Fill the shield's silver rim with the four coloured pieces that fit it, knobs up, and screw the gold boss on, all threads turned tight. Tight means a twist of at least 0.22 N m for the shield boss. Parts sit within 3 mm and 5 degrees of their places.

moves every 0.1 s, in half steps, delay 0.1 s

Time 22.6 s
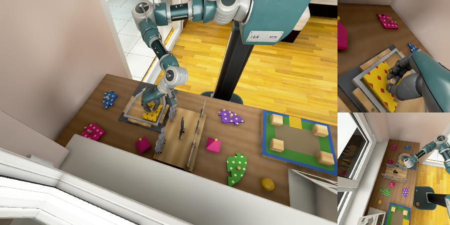C557 R473653355493600500400493497005t515537625i524557625m506557625r490542556l478542551e470586430

R502504501
R502508501
R502510501
R502510501
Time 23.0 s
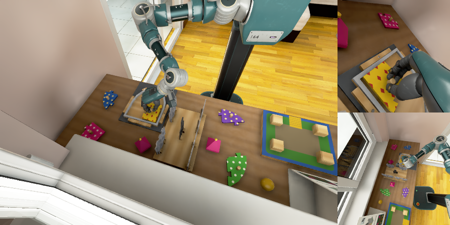C557 R472654355492600503400492495005t516537625i524557625m506557625r490542556l478542551e470587429

R501512503t499510496m500496498r500501500
R501510503t499511496m500495498
Rt499509497m500496499
hold
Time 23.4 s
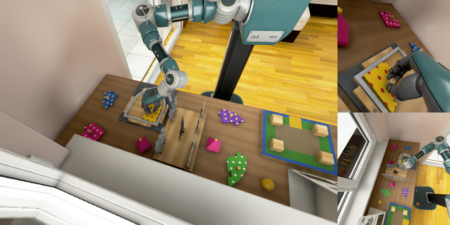C557 R472657355492600503400492495005t515537624i524557625m506557625r490543556l478542551e470588429

Rt499508497
Rt499507498i499496499
R506498501500498500500
R509498500500496500500
R509500500t500508498
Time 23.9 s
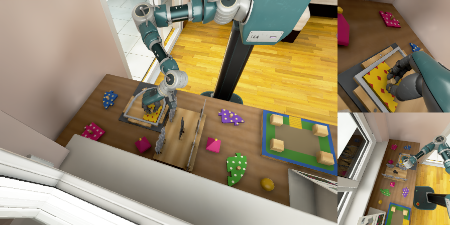C557 R472657355492600503400493495006t515537624i524557625m506557625r490543556l478542551e470588429

R506502501
R504502502
hold
R502502501t500508497i499495498m500495497
Rt500510497i499494498m500494497
Rt500508497i499495498m500495497
Rt500503500i500499500m500498500
R502500501t500499500i500501500m500501500
R502498501t500498500i500502500m500501500
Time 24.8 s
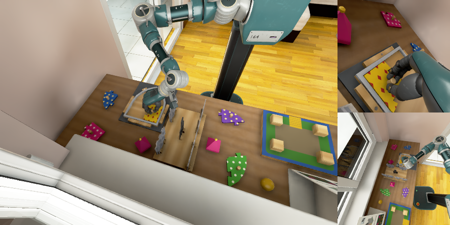C557 R473657355493600503400493494006t515537625i524558626m506558626r490543556l478542551e470588429

R502496501t500497500i500502500m500502500
R502482501t500497500i500503500m500502500
R498468504t500494500i500505500m500506500r500499501l500499501
R477460512t500490500i500509500m500509500r500500503
R453460523500504500500t500492500i500506500m500507500r500499504l501498505
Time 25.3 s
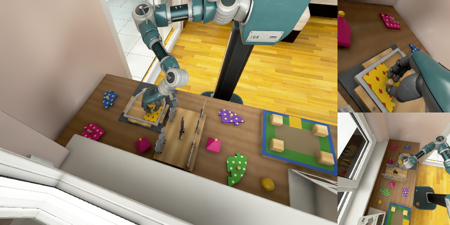C557 R473654355493600503400493494013t515533624i524562625m506562626r490543556l478542551e470587430

R426470533498512499500r500499507l501499504
R410482539498518499500r500498506l501498504
R402490542499526497500l500499505
R402492542497534497500r500499503e501488527
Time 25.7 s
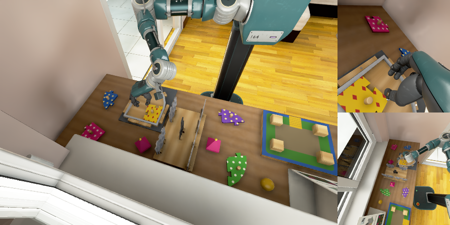C557 R459648361493600503400493501027t515526624i524568625m506568626r490541563l479539555e470580439

R402496542497540497500m501500500e499498517
R402498544497542497500
R402500544496544498500
R406504543496542498500
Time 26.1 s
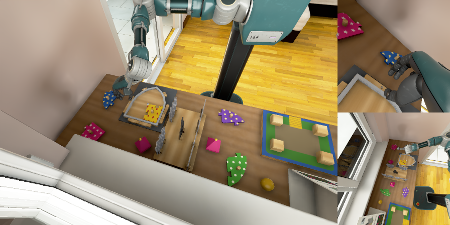C557 R438647369498600502404497528028t515526624i524568625m506568626r490540566l478539559e471579443

R415512539498536499500
R423518536498530499500
R437520529498522499500
R450518524497514501500
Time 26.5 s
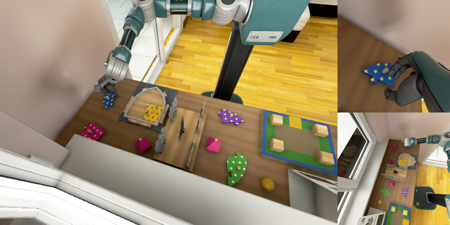C557 R419650377500600501415500553028t515526624i524568625m507568626r490540566l478539559e470580440

R466512518499508502500
R476506514499506502500
R489502506
hold
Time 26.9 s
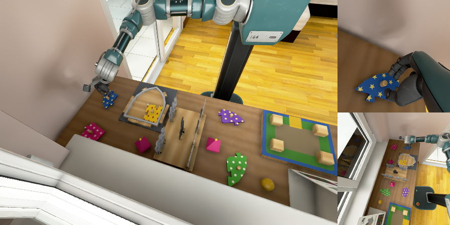C557 R411653381500600500420500559028t515526624i524568625m507568626r490540566l478539559e470582438

hold
hold
R503508499
R503518497t500503500i500497500m500496500
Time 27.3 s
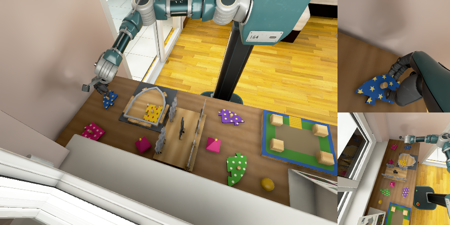C557 R410653381500600500420500560028t515526624i524568625m507568626r490540566l478539559e470582438

R503526497t500505500i500495500m500494500
R503528499502500501500t500505500i500495500m500494499
R503524499t500505500i500494500m500494499
R503518499500500500500t500504500i500494500m500494500
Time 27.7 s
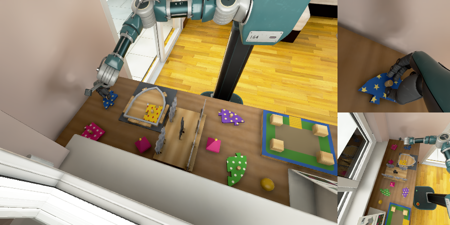C557 R410659380500600500420499560018t515530624i524563625m507563625r490540566l478539559e470583435

Rt500505500i500494500m500495500
Rt500505500i499494500m500495500
R502498501t500505500i499494500
Rt500500499i500494500m500499500
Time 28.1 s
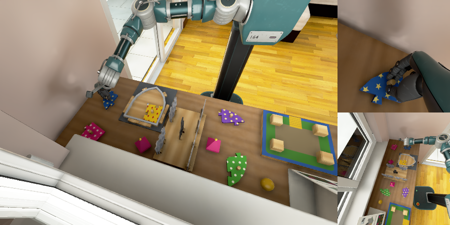C557 R410661380500600500420500560008t515534625i524557626m507558626r490540566l478539559e470584434

Rt500505498i500498499m499497499
Rt501510497i499497498m499495498r500501498l501501498
Rt501511497r500500497
Rl501501497
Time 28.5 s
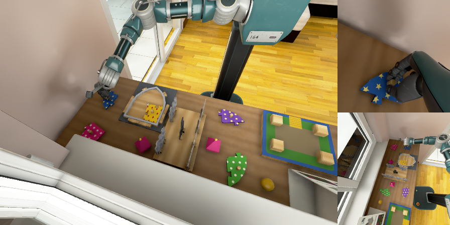C557 R410661380500600500420500560006t515535624i524555626m506557626r490540565l479539559e470584434

Ri499496499m500495498r500500497
Rr500500497l501500498
R503496503i499495498l500500498
R503482503500498500500m500495497r500500497l500500498
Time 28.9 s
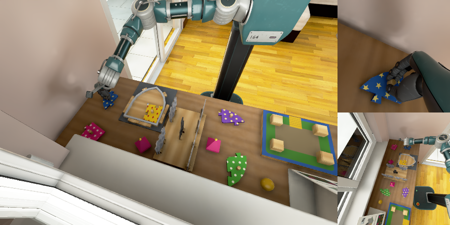C557 R410661380500600500420500560006t515535624i524555626m506557626r490540562l479540556e470584434

R505466502500492500500l500500498
R513444499500470500500r500501497l500501498
R524434500500450500500i499496499l500501498
R537438501500434500500
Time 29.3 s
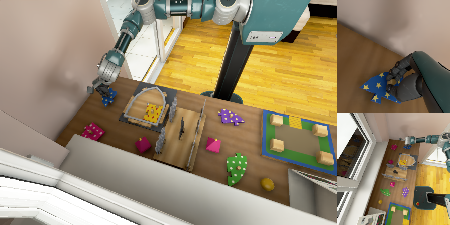C557 R412653380500600501412500547006t515535624i524555625m506557625r490541558l479540553e470581439

R547454499500426500500r500501498l500501498e517460575
R551472499500424500500
R552486497498424499500t500511497i499495498m500494498
R551494499498424499500t500512497r499501499
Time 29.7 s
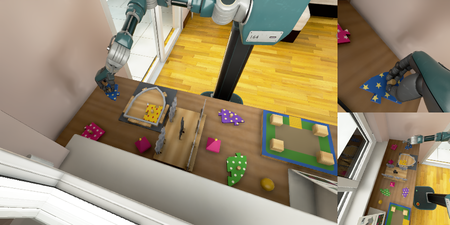C557 R419645380499600501400499503006t515535624i524555626m506557625r490542557l478541551e474572454

R549494498500424500500r499502499
R547496499500424500500i498495498m499493497
R547496499500424500500r500501500e518482532
R545498498499426497500e515488526
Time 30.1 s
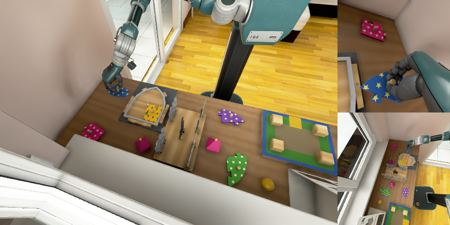C557 R431644379499600500417500444005t515536625i524555625m506557626r490543556l478542551e479565465

R540498498499430497500
R536498498500434500500
R536500498499434502500e503526517
R538500497500432500500e500552520
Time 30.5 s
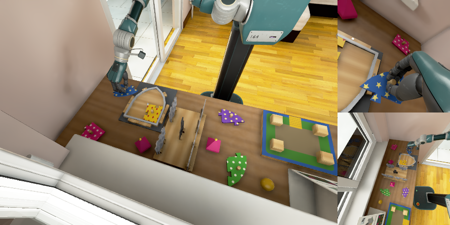C557 R439644379500600501454500411005t515536625i524555625m506557626r490543556l478542551e481563469

R543500497500428500500
R546498494500424500500
R548500495500422500500
R550500496500422500500
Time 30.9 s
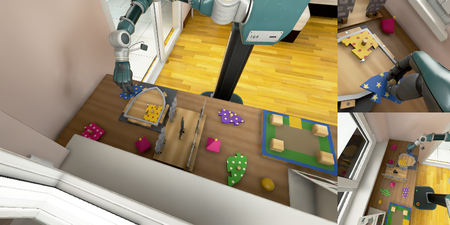C557 R448643378500600499505500400005t515536625i524555625m506557626r490543556l478542551e481573472

R552502497502424501500
R557504495503424499500
R562504495503422499500
R570504494500428500500
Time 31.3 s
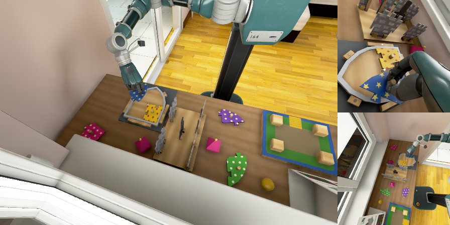C557 R459644377500600500557500418005t515536625i524555625m506557626r490543556l478542551e478578468

R580508497500438500500
R578516498502452501500
R561526497502470501500
R538532497501484498500
